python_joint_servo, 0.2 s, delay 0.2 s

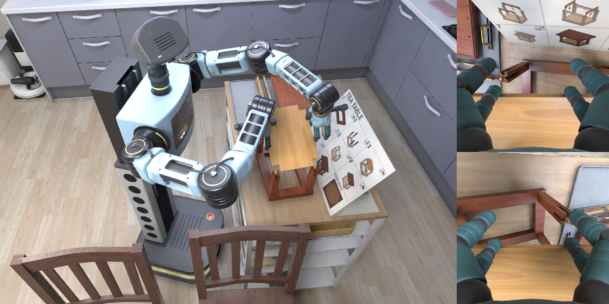R joints 102 22 -88 106 -73 73 151, 382 61 214, -5 35 -94, -38 86 34, 79, tips 19 -48 131, 19 47 131, -19 48 131, -19 -48 131. L joints 109 9 -104 56 -88 104 -26, 584 139 240, 7 39 -92, 38 -86 -34, 80, tips 19 48 131, 19 -48 131, -19 -48 132, -19 48 131. Torso joints 677. Base. Camera 475 -772 1076, -16 64 -75, 97 24 0
right.servo_j([1.772, 0.391, -1.535, 1.846, -1.279, 1.280, 2.631])
right.gripper.move(0.079)
right.move_thumb(0.019, -0.048, 0.131)
right.move_index(0.019, 0.047, 0.131)
right.move_middle(-0.019, 0.048, 0.131)
right.move_ring(-0.019, -0.048, 0.131)
left.servo_j([1.899, 0.150, -1.822, 0.975, -1.532, 1.821, -0.455])
left.gripper.move(0.080)
left.move_thumb(0.019, 0.048, 0.131)
left.move_index(0.019, -0.048, 0.131)
left.move_middle(-0.019, -0.048, 0.132)
left.move_ring(-0.019, 0.048, 0.131)
torso.move(0.677)
base.move(0.000, 0.000, 0.000)

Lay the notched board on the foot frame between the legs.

right.servo_j([1.753, 0.397, -1.552, 1.856, -1.309, 1.252, 2.632])
right.gripper.move(0.080)
right.move_index(0.019, 0.048, 0.131)
right.move_middle(-0.019, 0.049, 0.131)
right.move_ring(-0.019, -0.047, 0.132)
left.servo_j([1.881, 0.165, -1.825, 1.021, -1.529, 1.809, -0.417])
left.move_middle(-0.019, -0.048, 0.131)
left.move_ring(-0.019, 0.047, 0.131)
